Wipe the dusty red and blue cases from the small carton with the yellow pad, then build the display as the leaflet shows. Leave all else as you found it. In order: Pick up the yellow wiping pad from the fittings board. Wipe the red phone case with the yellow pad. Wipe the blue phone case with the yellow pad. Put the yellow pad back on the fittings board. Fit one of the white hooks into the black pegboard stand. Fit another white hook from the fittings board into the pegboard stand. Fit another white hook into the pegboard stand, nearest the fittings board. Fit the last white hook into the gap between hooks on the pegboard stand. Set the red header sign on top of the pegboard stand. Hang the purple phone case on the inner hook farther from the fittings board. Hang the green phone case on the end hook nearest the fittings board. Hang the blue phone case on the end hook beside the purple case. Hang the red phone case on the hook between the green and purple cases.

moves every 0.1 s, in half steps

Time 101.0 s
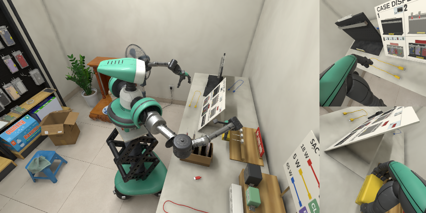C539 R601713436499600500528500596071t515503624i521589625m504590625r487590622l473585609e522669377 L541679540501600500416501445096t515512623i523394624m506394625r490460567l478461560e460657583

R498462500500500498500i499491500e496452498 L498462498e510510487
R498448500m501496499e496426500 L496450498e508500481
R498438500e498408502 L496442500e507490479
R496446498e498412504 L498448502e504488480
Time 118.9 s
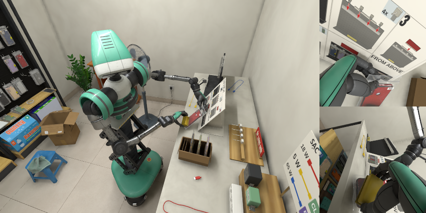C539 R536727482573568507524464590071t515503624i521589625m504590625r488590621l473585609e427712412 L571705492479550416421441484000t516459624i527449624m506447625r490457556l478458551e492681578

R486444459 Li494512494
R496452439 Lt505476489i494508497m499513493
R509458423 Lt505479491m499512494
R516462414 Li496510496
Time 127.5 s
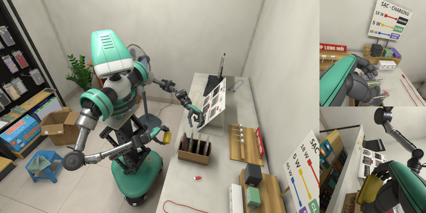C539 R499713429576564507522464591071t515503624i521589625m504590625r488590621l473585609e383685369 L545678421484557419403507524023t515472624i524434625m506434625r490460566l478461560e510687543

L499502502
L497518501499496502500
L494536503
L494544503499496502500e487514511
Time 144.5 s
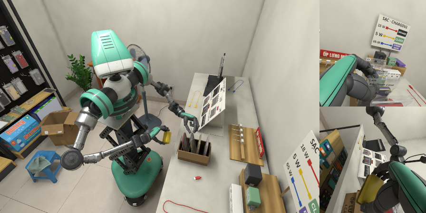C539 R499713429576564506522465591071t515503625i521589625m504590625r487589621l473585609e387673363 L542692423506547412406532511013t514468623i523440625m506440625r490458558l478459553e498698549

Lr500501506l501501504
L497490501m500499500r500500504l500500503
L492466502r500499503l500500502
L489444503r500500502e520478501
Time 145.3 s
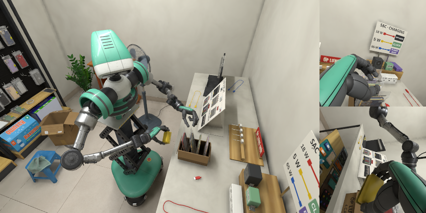C539 R499713429576564506522465591071t515503625i521589625m504590625r487589621l473585609e387673363 L539678424506547412406532511017t515469624i524438625m506438625r490459566l478460559e503694549

Ll501501501
Rt499523499m500494499
hold
R499500497
R499502493
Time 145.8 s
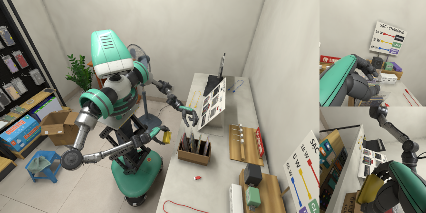C539 R499713429576564506522465591071t515503625i521589625m504590625r487589621l473585609e387673363 L539678424506547412406532511017t515469624i524438625m506438625r490460566l479461560e503694549

R499504488501500503500
R499506484
R499506477500500504500
R496508469500502504500
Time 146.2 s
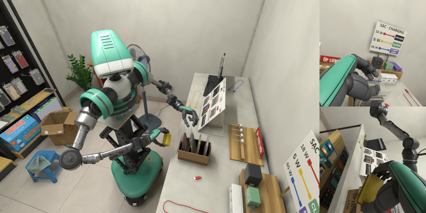C539 R499714425575566506523465591071t515503625i521589625m504590625r487589621l473585609e386673363 L539678424506547412406532511017t515469624i524438625m506438625r490460566l479461560e503694549

R496510461500502504500e488484496
R495514454499502506500e489478494
R494516443498504508500e487476495
R488520428499506511500e480472496
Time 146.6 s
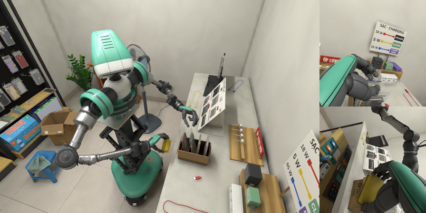C539 R498717414571570504527467590071t515503625i521589625m504590625r487589621l473585609e383669362 L539678424506547412406532511017t515469624i524438625m506438625r490460566l479461560e503694549

R480524410500508513500e478462495
R470528385499510515500e473452495
R456530352499516520500e468440497
R432528317501526523500e459428501
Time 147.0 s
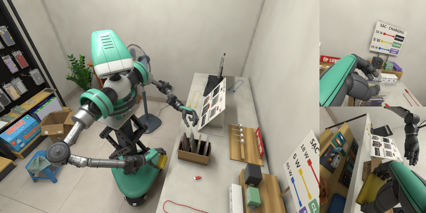C539 R490724387562578498539471587071t515503625i521589625m504590625r487589621l473585609e378659361 L539678424506547412406532511017t515469624i524438625m506438625r490460566l479461560e503694549

R413514305501532523500
R398496312503536524500t501523499 L500498500
R381482324505538525500e441444525 Le500500500
R363466330507544526500e434456535
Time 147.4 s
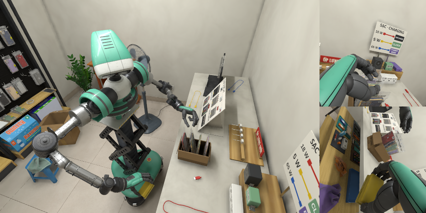C539 R467723349547587486564477573071t515503625i521589625m504590625r487589621l473585609e367645364 L539678424506547412406532511017t515469624i524438625m506438625r490460566l479461560e503694549

R339450333510550528500e423466547
R317440351512556529500e420474557
R302432377515558528500e420484566
R292428406520560526500e423494572
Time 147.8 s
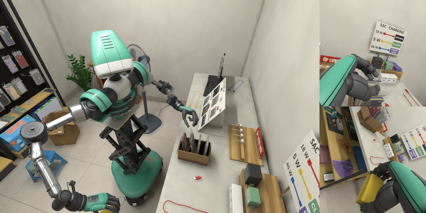C539 R427710319522596482591486539071t515503625i521589625m504590625r487589621l473585609e351639376 L539678424505547412406532511017t515469624i524438625m506438625r490460566l479461560e503694549

R295430439522560523500e432494573
R312440471521556520500e443490574
R337452495518550517500e454490566
R367464511516544513500e463488562
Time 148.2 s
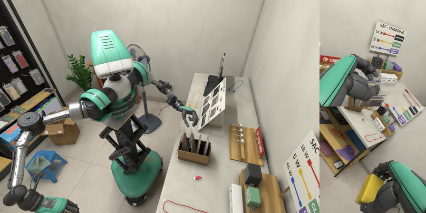C539 R392700314507599490600494504071t515503625i521589625m504590625r487589621l473585609e338638391 L539678424506547412406532511017t515469624i524438625m506438625r490460566l479461560e503694549

R397472520515536510500e472488553
R423480522512528507500
R444486520509522505500
R462492516507516504500
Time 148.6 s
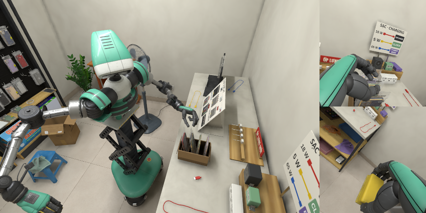C539 R372695319501600499598499480071t515503625i521589625m504590625r487589621l473585609e333636401 L539678424506547412406532511017t515469624i524438625m506438625r490460566l479461560e503694549

R478496511
R491498504502502501500
hold
hold
hold
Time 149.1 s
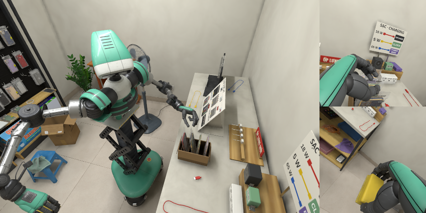C539 R370695320500600500598500478071t515503625i521589625m504590625r487589621l473585609e333635403 L539678424506547412406532511017t515469624i524438625m506438625r490460566l479461560e503694549

B500500501
B501500506
B501500513
B502499521
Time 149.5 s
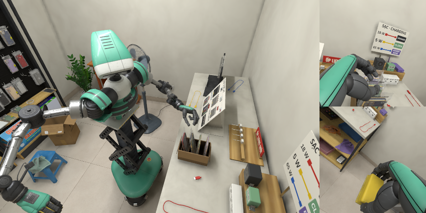C539 R375695319500600500598500481071t515503625i521589625m504590625r487589621l473585609e334635401 L541678427508547412406532509017t515469624i524438625m506438625r490460566l479461560e502694550

B503499528
B504499535
B504499541
B505498548
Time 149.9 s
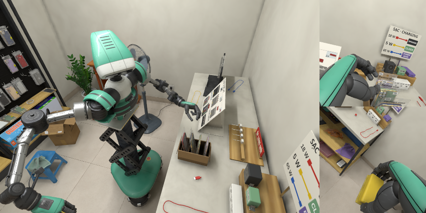C539 R394695313500600500600500491071t515503625i521589625m504590625r487589621l473585609e344635392 L547678439517547413405532499017t515469624i524438625m506438625r490460566l479461560e496694557

B505498554
B506498560
B506498565
B507498570
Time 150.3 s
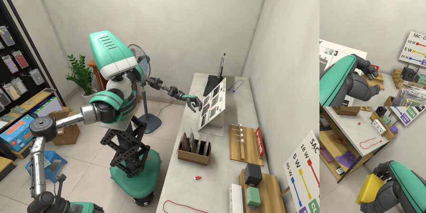C539 R426695310500600500600500509071t515503625i521589625m504590625r487589621l473585609e362635378 L555678460532547418407532482017t515469624i524438625m506438625r490460566l479461560e484694567

B508498574
B508498578
B508498581
B508498584
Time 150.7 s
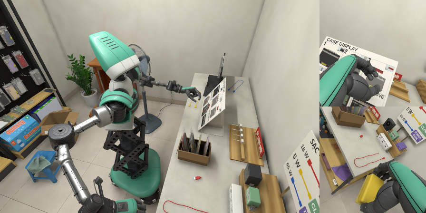C539 R468695313500600500595500532071t515503625i521589625m504590625r487589621l473585609e389635366 L559678490550547428414532461017t515469624i524438625m506438625r490460566l479461560e466694577

B509498585
B509498587
B509498587
B509497587
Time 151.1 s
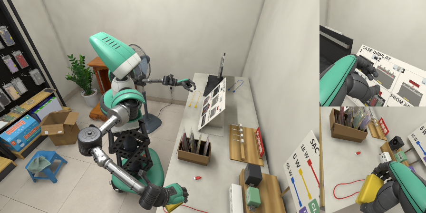C539 R507695326500600500585500552071t515503625i521589625m504590625r487589621l473585609e422635360 L556678518565547440424532443017t515469624i524438625m506438625r490460566l479461560e443694583

B508497586
B508498585
B508498583
B508498580
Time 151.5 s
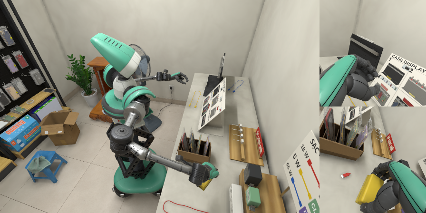C539 R549695354500600500568500574071t515503625i521589625m504590625r487589621l473585609e455635362 L544678552579547461443532424017t515469624i524438625m506438625r490460566l479461560e420694583

B508498577
B508498573
B507498569
B506498564
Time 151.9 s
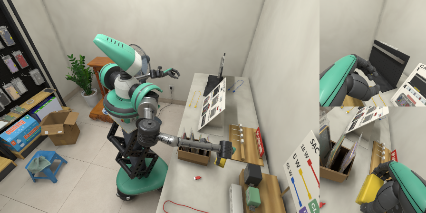C539 R576695382500600500551500586071t515503625i521589625m504590625r487589621l473585609e483635370 L529678574585547478460532414017t515469624i524438625m506438625r490460566l479461560e401694579

B506498558
B505498552
B505499546
B504499540
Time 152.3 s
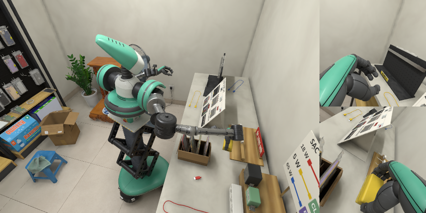C539 R591695404500600500537500593071t515503625i521589625m504590625r487589621l473585609e501635380 L516678588588547491473532409017t515469624i524438625m506438625r490460566l479461560e388694573

B503499533
B502499526
B502499518
B501500511
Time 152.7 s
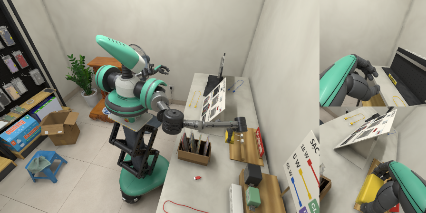C539 R596695416500600500531500595071t515503625i521589625m504590625r487589621l473585609e510635386 L509678593588547497480532407017t515469624i524438625m506438625r490460566l479461560e381694569

hold
hold
hold
hold
